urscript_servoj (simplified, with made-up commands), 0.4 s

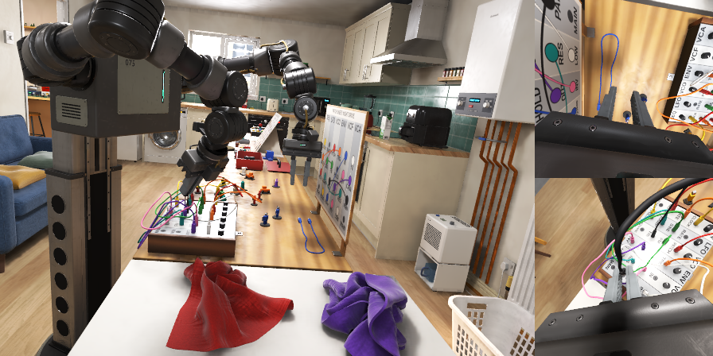R joints 104 21 -119 104 -59 42 8, 394 -137 959, -55 15 -82, 24 97 1, 9. L joints 108 16 -121 87 -55 17 -85, 597 126 967, 7 -14 -99, -93 -37 -1, 26. Torso joints 747. Base. Camera 908 -866 1215, -37 90 -23, 91 40 10
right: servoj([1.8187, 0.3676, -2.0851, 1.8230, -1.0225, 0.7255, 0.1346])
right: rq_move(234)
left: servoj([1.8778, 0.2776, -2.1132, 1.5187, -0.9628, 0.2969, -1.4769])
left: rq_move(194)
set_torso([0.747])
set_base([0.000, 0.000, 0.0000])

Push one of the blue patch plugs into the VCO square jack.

right: servoj([1.8209, 0.3502, -2.1470, 1.8162, -1.0194, 0.7301, 0.0370])
right: rq_move(255)
left: servoj([1.7283, 0.0791, -2.2157, 1.2184, -0.9959, 0.2894, -1.4827])
set_base([0.000, 0.000, -0.0002])
